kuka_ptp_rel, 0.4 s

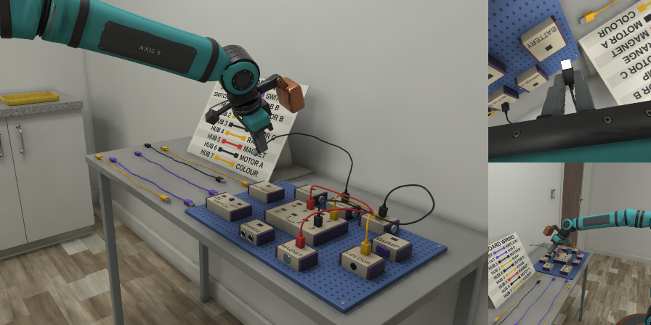R joints 39 6 102 22 46 -7, 681 -417 910, 53 -7 -85, 60 74 31, 14. Camera -285 -760 1199, 88 35 -31, 37 -93 0

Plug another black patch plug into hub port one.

PTP_REL {A1 7.80, A2 -4.52, A3 8.24, A4 19.88, A5 -8.87, A6 -32.01}
GRIP(0.0)
